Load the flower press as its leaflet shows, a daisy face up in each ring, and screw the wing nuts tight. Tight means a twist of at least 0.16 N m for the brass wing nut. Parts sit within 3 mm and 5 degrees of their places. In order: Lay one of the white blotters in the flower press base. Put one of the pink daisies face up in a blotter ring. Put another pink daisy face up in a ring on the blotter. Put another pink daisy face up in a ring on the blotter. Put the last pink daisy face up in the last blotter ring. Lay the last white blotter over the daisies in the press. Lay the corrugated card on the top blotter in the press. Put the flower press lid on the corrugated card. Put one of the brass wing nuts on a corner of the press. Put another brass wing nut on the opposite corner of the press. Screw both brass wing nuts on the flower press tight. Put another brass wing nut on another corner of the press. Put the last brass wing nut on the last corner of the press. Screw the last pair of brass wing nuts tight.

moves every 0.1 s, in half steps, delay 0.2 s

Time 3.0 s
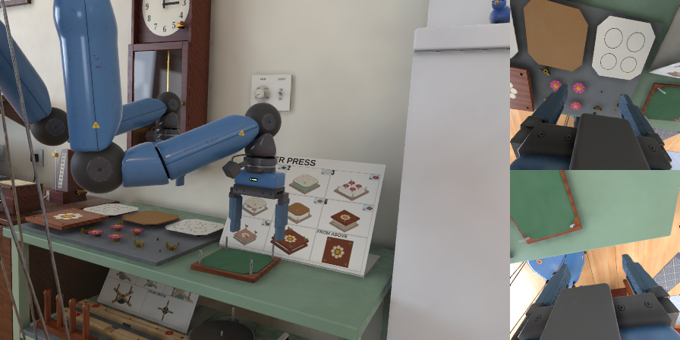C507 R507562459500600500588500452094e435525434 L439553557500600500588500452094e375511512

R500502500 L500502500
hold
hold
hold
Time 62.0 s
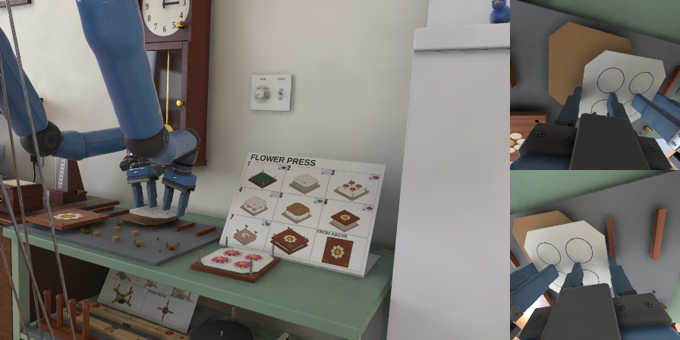C507 R443576567482598510586520453048e442514483 L420576579518598491586480453048e365520519

R558500411 L563500407498498499500
R558500411500498500500 L562500404
R558500411500496500500 L562498404500498497500
R559500412 L563498407
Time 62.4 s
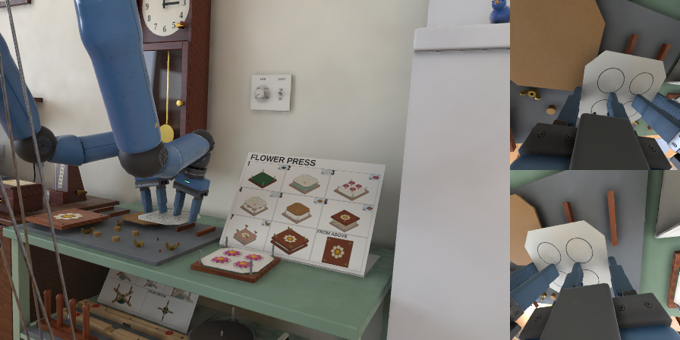C507 R456576548482598510586521454048e445522467 L432576560517598491587480455048e366523510

R561500413 L568498411498498499500
R569500419500498500500 L575500414498498499500
R575500424 L582500419
R580500428499498502500 L585498424497498498500
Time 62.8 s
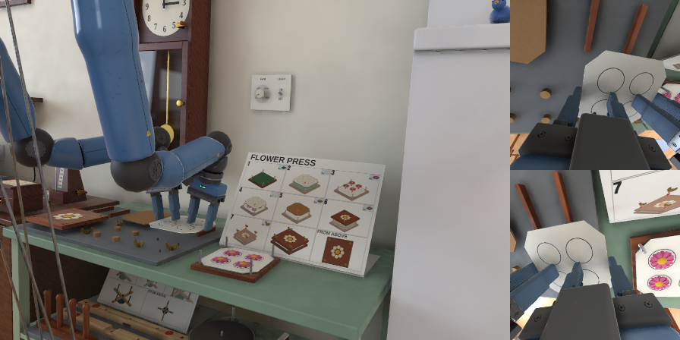C507 R470576529482598510587521456048e446527453 L446576541518598492588481456048e369524502

R581500429499496502500 L588496426
R583500430 L589498425500498497500
R583500430 L588498426500498497500
R579500432500498500500 L586496430
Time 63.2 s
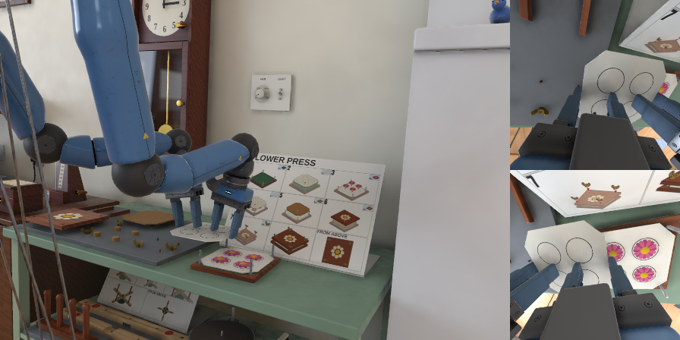C507 R488576513481598509588521458048e448528447 L464576524518598491588480457048e378521499

R574500435 L581496433500498497500
R556500452500498500500 L561496449
R533500470 L540496467
R512500487 L519498484497500498500
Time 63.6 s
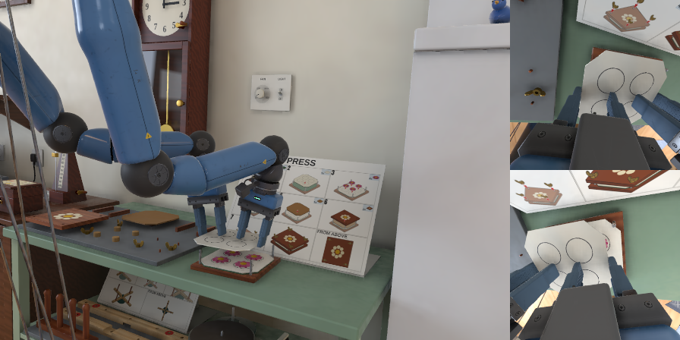C507 R506576499482598509589520459048e453528445 L481576510518598492589481459048e392514495

hold
R496498502
hold
hold
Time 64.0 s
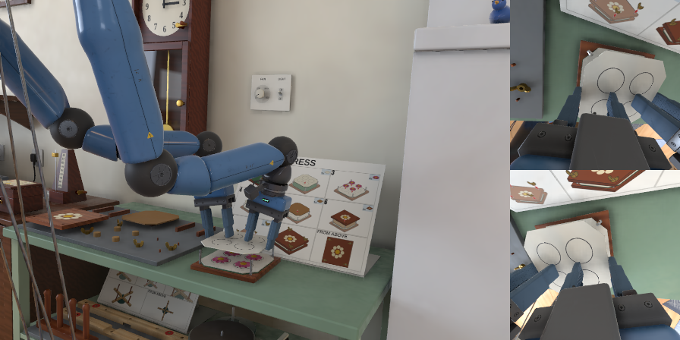C507 R509576496482598508589520459048e455528444 L484576507518598492589480459048e396511494

R497506500 L504504498
R496514499 L502512497
R496524499 L501522498
R494532501500498503500 L501530498
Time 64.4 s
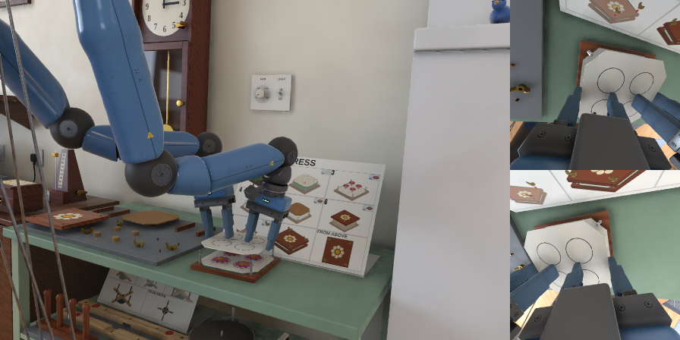C507 R509577496482598508589520459048e455528444 L485577507518598491589480459048e396511494

R496534502 L503532500
R497530500 L503528500
R498520499 L500518500
R501508498 L499506502
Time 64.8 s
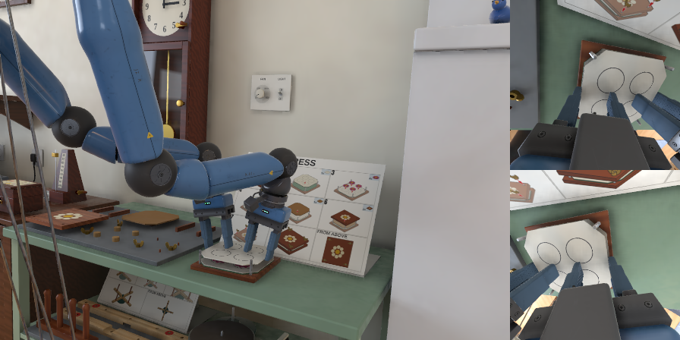C507 R509584496481598508589520460048e455528444 L484584507518598491589480459047e397510495

R505492496 L493492502
R507476498 L488476506
R498460506 L482462514
R486452519500502500500 L474454525
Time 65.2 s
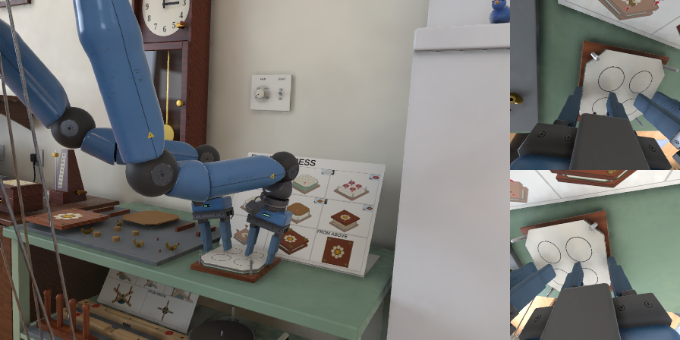C507 R510585495481598508589521460047e456528444 L483584507519598491589479459047e396511495

R463464542 L457464547
R442482564500502500500 L442482567500502500500
R431494575500504500500 L434496578
R428498579 L430500583500504500500
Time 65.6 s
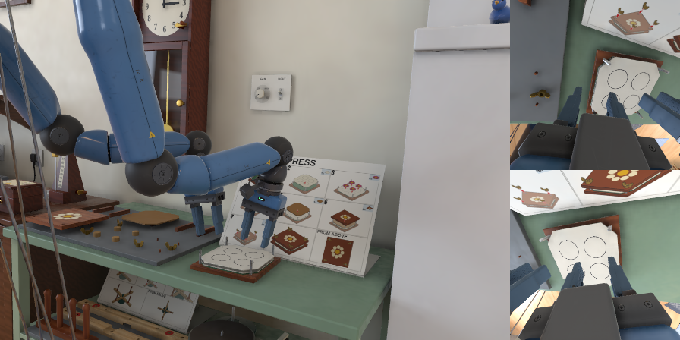C507 R504576502481598509589521459047e455527446 L476576515519598491589479459047e390516496

R428500579502502501500 L427502583
R428500579502504501500 L428500581502502501500
R426500577 L428500581502502501500
R427500580500502500500 L428502581500504503500
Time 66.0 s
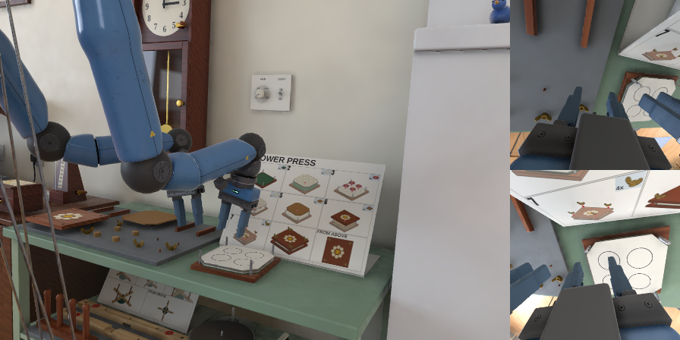C507 R488576520481598509588521457047e452527450 L460576533519598491588478457047e379520501

R427498580500504500500 L430500583
R427498580 L429500584500502500500
R427500580502502501500 L428500581500504500500
R427498580502504501500 L428500581
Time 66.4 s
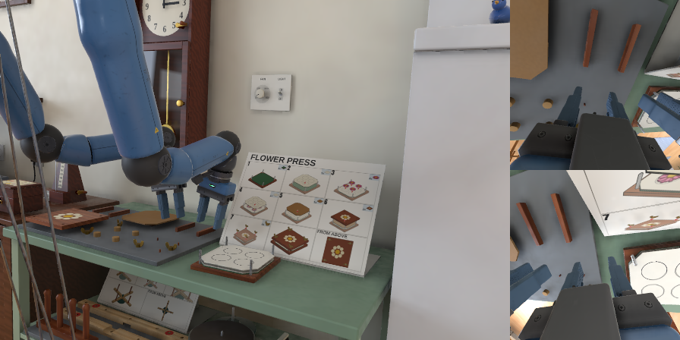C507 R472576537482598509587520454047e449525458 L445576552518598490587479455047e372522506

R428498579 L430500583502502501500
R430498580502502501500 L430500583502502501500
R430498580502504501500 L430498583500504500500
R428498579 L428500581
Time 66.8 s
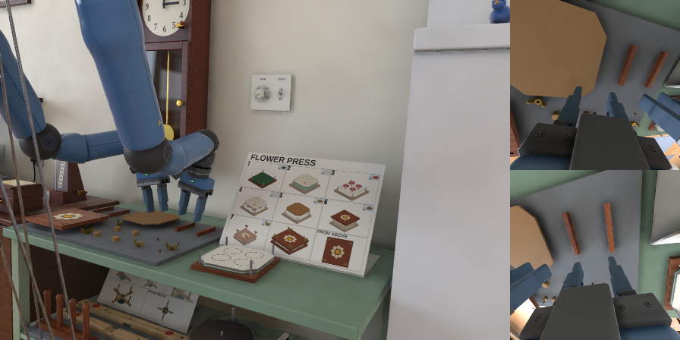C507 R456576555482598510586521453047e447521470 L429576570518598490586479453047e368521513

R429500577500502500500 L431500578502502501500
R436498572500502500500 L436500572502502501500
R453498552 L453498555
R471498531503502500500 L472498534500502500500
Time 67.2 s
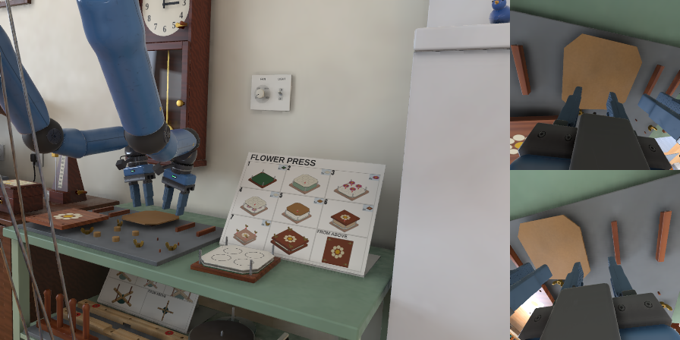C507 R440576573482598510585521451047e442511486 L413576588518598489584479451047e364518523

R488498513 L488498513
L498498503502500501500
hold
hold
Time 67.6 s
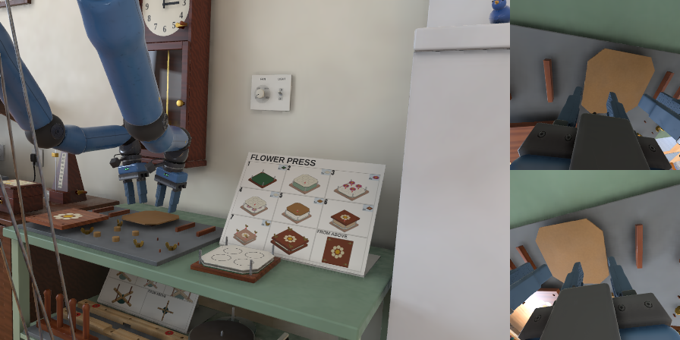C507 R434576579482598511584521450047e439505494 L407576595518598489584479450047e363515529

R500510500 L500510500
R500522500 L500520500
R500532500 L501530498
R500536500 L502536497
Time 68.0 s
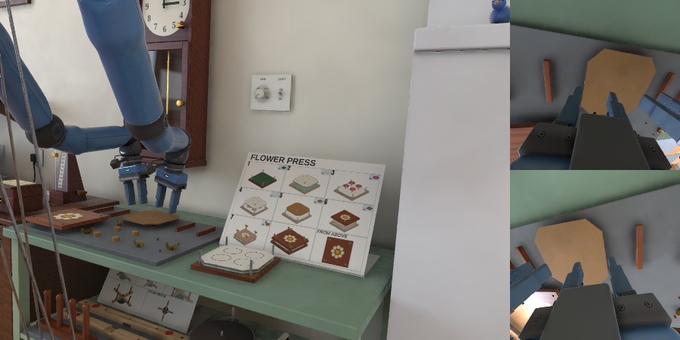C507 R434578579482598511584521450047e439505494 L408578595518598489584479450047e363515529

R497528500 L504528495
R492514504 L506514495
R491504506 L508506496
R491498506 L508500493
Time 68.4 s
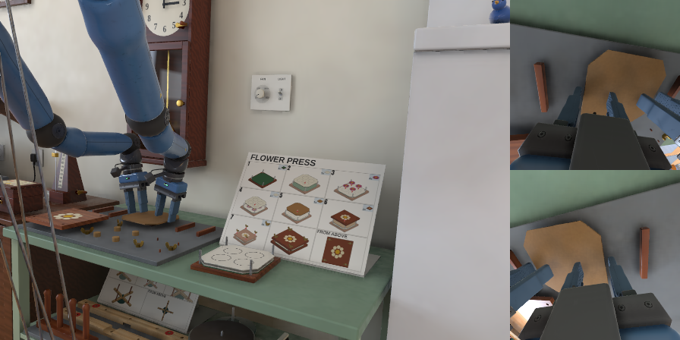C507 R434584579482598511584521450047e440502496 L408584594518598489584479450047e363515529

R495486504 L506486495
R497474500 L508474493
R505464486 L514464481
R517460470500498503500 L525462464
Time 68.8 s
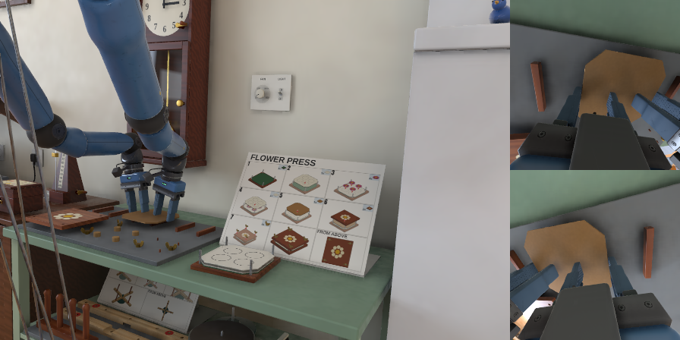C507 R433583580483598511584520450048e439501498 L409583593517598490584480450048e364515528

R534472445 L543472440498498499500
R548486426502498501500 L556486419498496499500
R556494417502496501500 L562496409
R555498414 L564498405500498497500
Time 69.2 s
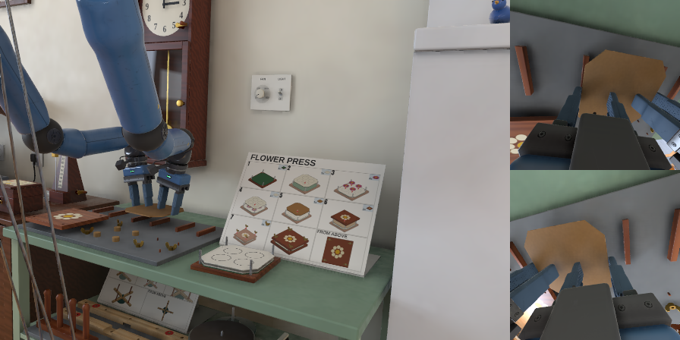C507 R441576568483598510585520451048e441514483 L417576582517598490585481451048e365519520

R555500414499496502500 L564498405498498496500
R556500412 L563498407497498498500
R558500413500496503500 L564500408497496498500
R558500413 L566500407
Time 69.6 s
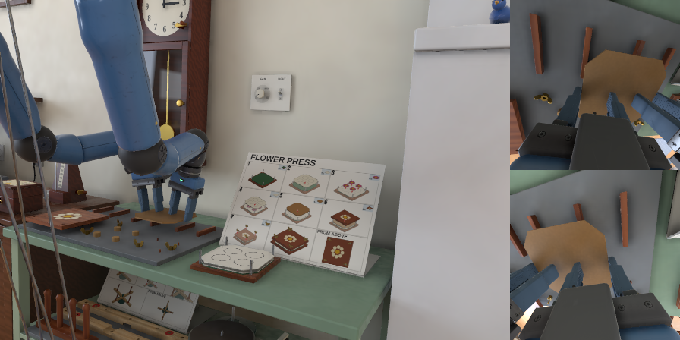C507 R452576552482598510586520453048e444521470 L428576565517598491586480453048e365523511

R561500416500496500500 L570498410500498497500
R566500419500496500500 L574498413500498497500
R574500423 L581498416497498498500
R578500426500496503500 L588498421497496498500
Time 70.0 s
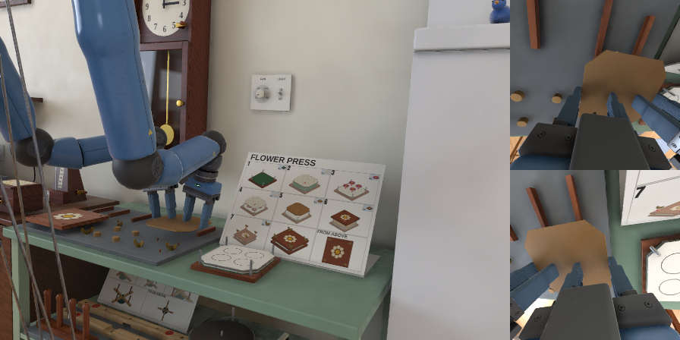C507 R466576533482598509587520455048e445527456 L442576546517598492587481455048e368524503

R581500429 L588498424
R581500429500496500500 L588498424500498497500
R581500429500496500500 L589496422500496497500
R580500428 L589496422
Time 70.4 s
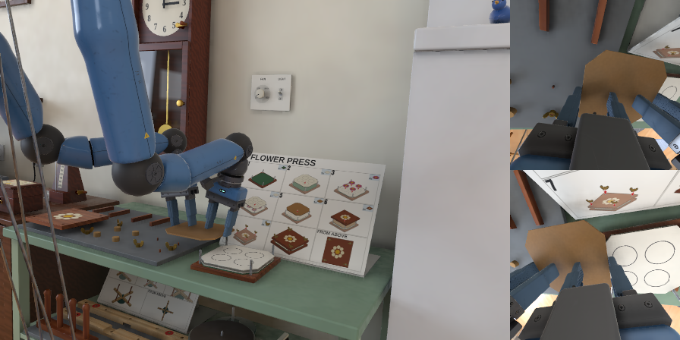C507 R484576517481598509588521457048e448528448 L460577529517598491588481457048e376522500

R577500431500498500500 L587496425498498496500
R573500437500496500500 L579496432498498496500
R553500453 L560496447498498496500
R531500469499498502500 L541496466
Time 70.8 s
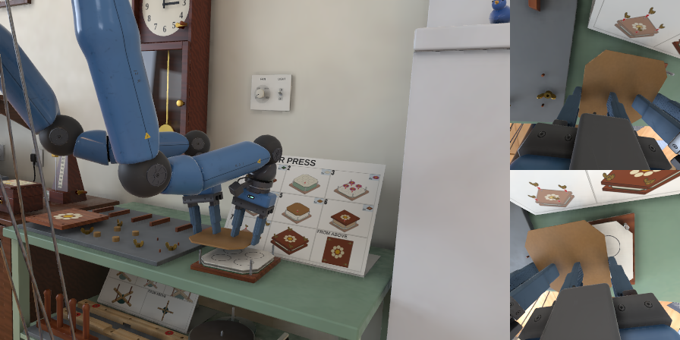C507 R502576502482598509589520459048e452528445 L478577513518598492589481459048e389516496

R512498484 L522496481
hold
hold
hold
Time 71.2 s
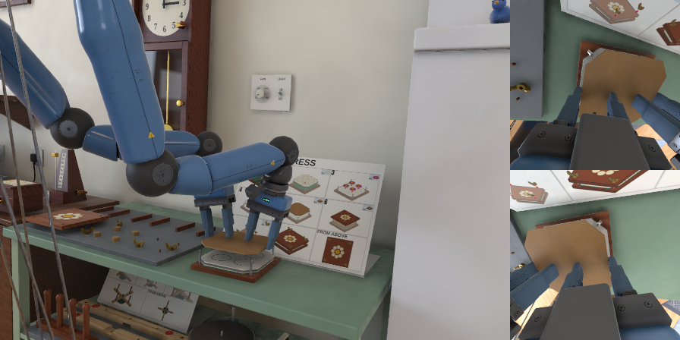C507 R509576496481598508589520460048e456527444 L485576507518598492589480460048e396511494

hold
R494506501 L504502498
R494514501 L504510498
R494526501 L502522497500498497500
